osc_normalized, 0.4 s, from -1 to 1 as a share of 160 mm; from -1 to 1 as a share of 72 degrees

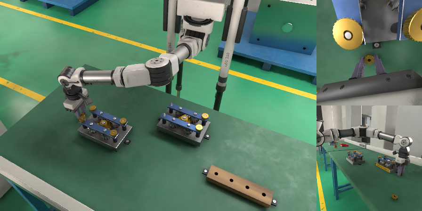R 660 -418 19, 0 0 -100, 100 -6 0, 27. Base. Camera 1276 162 887, -65 -22 -73, -31 95 -1

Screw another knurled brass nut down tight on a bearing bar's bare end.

[-0.014, 0.058, 0.260, 0.003, -0.006, 0.101, 0.70, 0.000, 0.000, 0.000]
